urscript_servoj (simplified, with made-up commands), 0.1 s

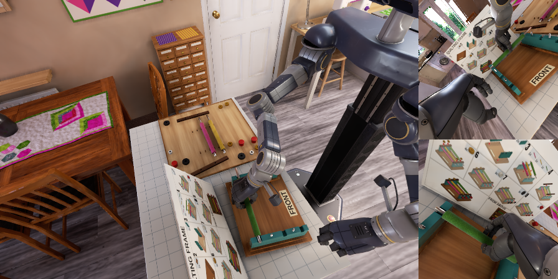R joints -18 70 -64 52 35 -88 71, 542 141 959, -21 3 -98, 97 -14 -21, 16, tips 15 31 124, 24 63 125, 7 63 125, -10 42 56, -22 41 51. L joints 84 45 -47 116 66 -103 -16, 383 361 1051, 0 0 -100, -94 34 0, 32, tips 15 -23 124, 23 -70 125, 6 -70 125, -10 -40 66, -22 -39 60. Torso joints 629. Base. Camera 710 421 1715, -14 -64 -76, -94 33 -10
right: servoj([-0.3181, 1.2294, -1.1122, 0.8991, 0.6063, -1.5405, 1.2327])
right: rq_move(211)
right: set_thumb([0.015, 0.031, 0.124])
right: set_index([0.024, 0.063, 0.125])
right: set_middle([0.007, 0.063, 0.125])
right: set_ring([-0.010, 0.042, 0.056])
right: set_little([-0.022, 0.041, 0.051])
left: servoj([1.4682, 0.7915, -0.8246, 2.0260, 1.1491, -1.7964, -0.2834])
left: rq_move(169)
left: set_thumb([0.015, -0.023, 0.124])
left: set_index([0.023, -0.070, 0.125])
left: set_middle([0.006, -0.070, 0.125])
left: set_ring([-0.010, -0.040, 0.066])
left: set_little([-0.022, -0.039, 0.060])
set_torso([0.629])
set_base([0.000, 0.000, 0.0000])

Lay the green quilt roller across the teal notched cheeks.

right: servoj([-0.3179, 1.2179, -1.1146, 0.8965, 0.5993, -1.5289, 1.2355])
right: rq_move(251)
right: set_thumb([0.017, 0.051, 0.116])
right: set_index([0.023, 0.054, 0.122])
right: set_middle([0.005, 0.054, 0.121])
right: set_ring([-0.011, 0.042, 0.056])
right: set_little([-0.021, 0.041, 0.051])
left: rq_move(170)
left: set_little([-0.021, -0.039, 0.060])
set_base([0.000, 0.000, 0.0001])
